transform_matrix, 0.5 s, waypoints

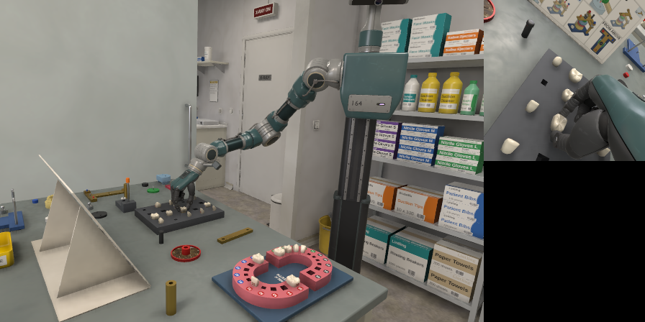R 326 -582 45, 1 -1 -100, 87 -49 1, 11, tips 15 28 124, 15 63 125, 6 44 71, -10 40 63, -21 39 56. Base. Camera 1257 -6 459, -92 -34 -21, -36 93 4
matrix: 0.492 0.871 0.008 0.326 0.871 -0.492 -0.009 -0.582 -0.004 0.011 -1.000 0.045; gripper: 0.011; thumb: 0.015 0.028 0.124; index: 0.015 0.063 0.125; middle: 0.006 0.044 0.071; ring: -0.010 0.040 0.063; little: -0.021 0.039 0.056
base: 0.000 0.000 0.000

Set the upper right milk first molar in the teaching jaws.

matrix: 0.405 0.914 0.007 0.354 0.914 -0.405 -0.008 -0.537 -0.004 0.010 -1.000 0.096; gripper: 0.000; thumb: 0.016 0.036 0.122; index: 0.016 0.056 0.123; middle: 0.006 0.044 0.065; ring: -0.010 0.040 0.059; little: -0.021 0.040 0.052
